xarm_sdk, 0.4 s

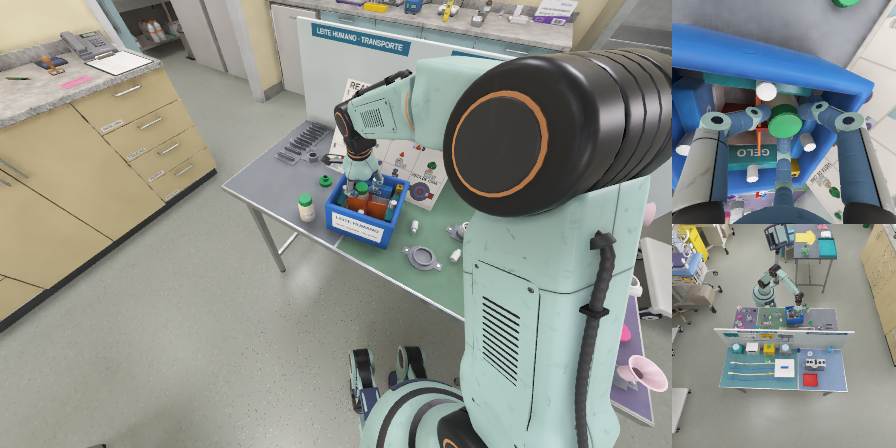R 529 105 100, 16 -14 -98, 71 -67 21, 37, tips 0 -26 146, 23 13 146, -23 13 146. Base. Head -3 55. Camera 51 206 593, 57 -3 -82, -5 -100 0
arm.set_servo_cartesian([528.6, 105.4, 100.1, 167.7, -0.2, 46.4])
arm.set_gripper_position(219)
arm.move_thumb(0.0, -25.8, 146.0)
arm.move_index(23.0, 13.2, 145.9)
arm.move_middle(-23.3, 13.0, 145.9)
base.move(0.0, 0.0, 0.0)
head.move(-2.9, 54.9)

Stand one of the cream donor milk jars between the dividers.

arm.set_servo_cartesian([528.6, 105.3, 103.4, 167.8, -0.2, 46.4])
arm.set_gripper_position(241)
arm.move_thumb(0.0, -28.0, 145.7)
arm.move_index(23.4, 13.3, 145.4)
arm.move_middle(-25.4, 13.5, 145.6)
base.move(-0.3, -0.1, 0.0)
